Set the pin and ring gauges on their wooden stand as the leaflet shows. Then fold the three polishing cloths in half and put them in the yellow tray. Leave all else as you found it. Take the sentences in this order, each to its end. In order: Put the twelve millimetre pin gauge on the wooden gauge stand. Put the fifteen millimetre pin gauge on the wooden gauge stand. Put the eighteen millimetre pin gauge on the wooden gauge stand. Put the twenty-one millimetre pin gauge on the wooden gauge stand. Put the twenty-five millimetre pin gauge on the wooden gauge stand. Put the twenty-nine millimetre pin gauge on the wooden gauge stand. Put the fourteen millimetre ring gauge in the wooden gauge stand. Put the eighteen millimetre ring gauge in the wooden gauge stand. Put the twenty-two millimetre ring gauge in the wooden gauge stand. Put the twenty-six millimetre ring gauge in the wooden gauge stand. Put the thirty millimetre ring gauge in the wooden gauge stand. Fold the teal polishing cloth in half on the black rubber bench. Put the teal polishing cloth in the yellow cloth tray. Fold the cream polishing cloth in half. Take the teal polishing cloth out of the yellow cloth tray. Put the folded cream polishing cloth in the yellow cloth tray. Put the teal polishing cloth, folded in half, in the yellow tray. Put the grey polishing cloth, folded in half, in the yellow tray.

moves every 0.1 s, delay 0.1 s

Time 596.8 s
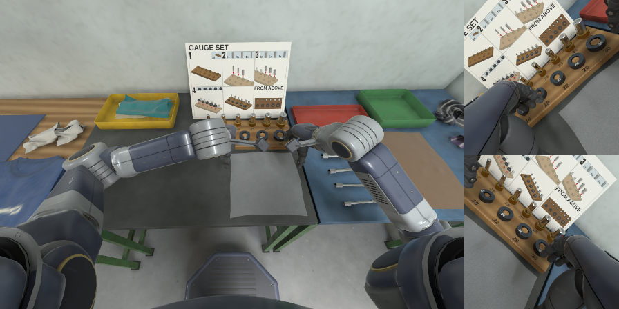C555 R550616333500600505485495599086t515497624i521597625m504597625r487597622l472597606e606606261 L498616333500600505484505401086t515503624i521403626m504403625r487402622l472402606e420591305 E500554

R507518487499500500500 L507518487498500500500
R506519487498500500500 L507518487
R506519488 L507519487499500500500
R505518489499500500500 L506520488499500499500
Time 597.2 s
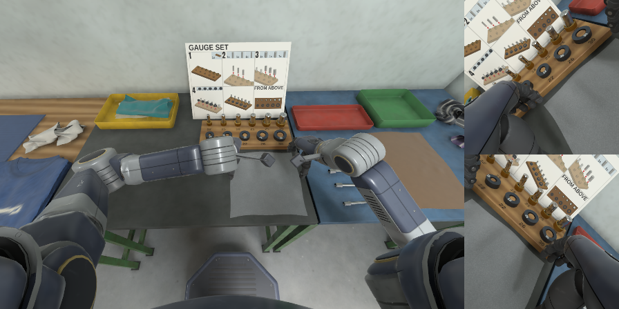C555 R554624328500600503485497599086t515496624i521597625m504597625r487597622l472597606e605610249 L502624328500600503484503401086t515503624i521403626m504403625r487402622l472402606e422595304 E500554

R504519490499500500500 L505520491499500499500
R502520492 L502519493499500500500e500506496
R501519495 L501519495
R500515497 L500515497
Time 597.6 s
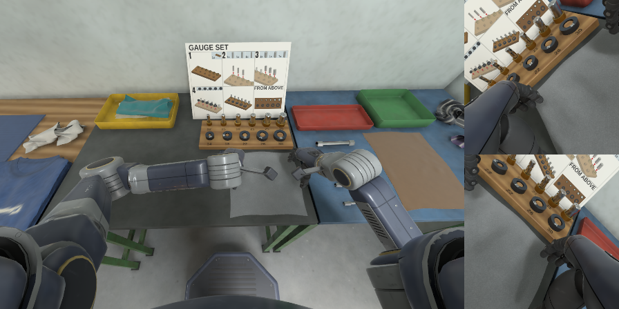C554 R555633324500600502485498599086t515496624i521597625m504597625r487597622l472597606e602613239 L504633324500600501484501401086t515503624i521403626m504403625r487402622l472402606e423599302 E500554

R499511498 L499511498
L499506499
R500501499
hold
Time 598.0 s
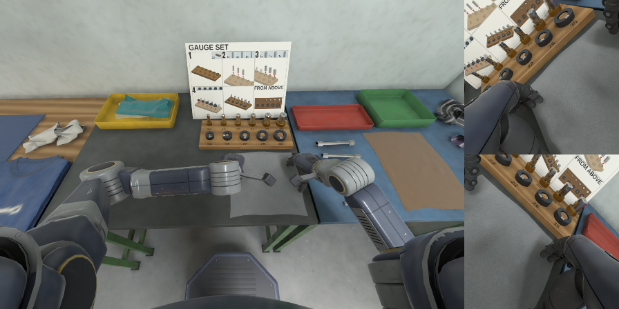C554 R555638323500600501485498599086t515496624i521597625m504597625r487597622l472597606e600614235 L504638323500600501484501401086t515503624i521403626m504403625r487402622l472402606e422601300 E500554

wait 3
L499499500
L498500500
L498500500
hold
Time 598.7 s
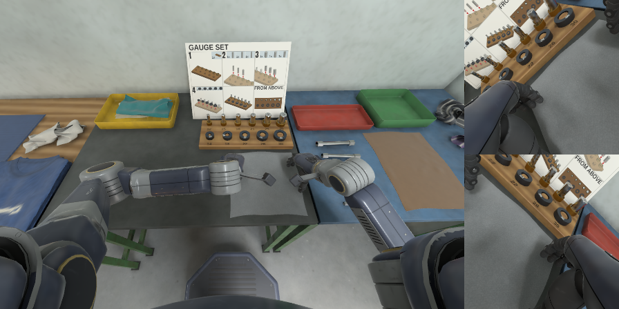C554 R556638323500600501485498599086t515496624i521597625m504597625r487597622l472597606e600614235 L504638324500600501484501401086t515503624i521403626m504403625r487402622l472402606e422601300 E500554

hold
R499500499 L500500499
R499502499 L500502499
R499504499 L500504499
R499504499 L499505499
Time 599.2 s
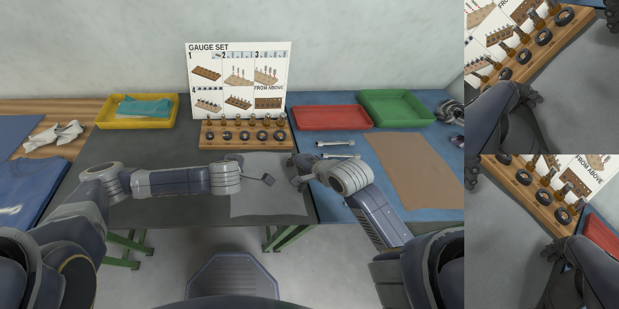C554 R555639323500600501485499599086t515496624i521597625m504597625r487597622l472597606e600615235 L504639324500600501484501401086t515503624i521403626m504403625r487402622l472402606e422601300 E500554

R499505500 L499505499
R498505499 L500505499
R498505499 L500505499
R499505499 L500505499
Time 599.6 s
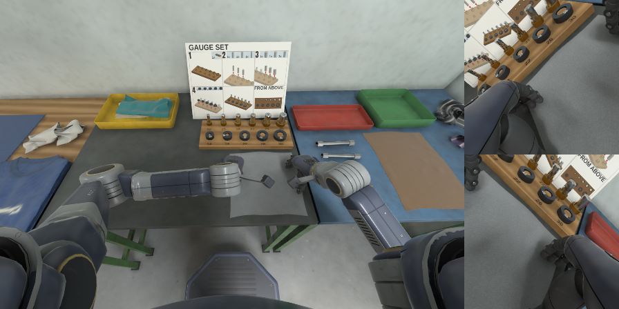C554 R555641323500600501485499599086t515496624i521597625m504597625r487597622l472597606e599615234 L504641324500600501484501401086t515503624i521403626m504403625r487402622l472402606e422602299 E500554

R499504499 L500504499
R499502499 L500504499
hold
R500503500t501499500
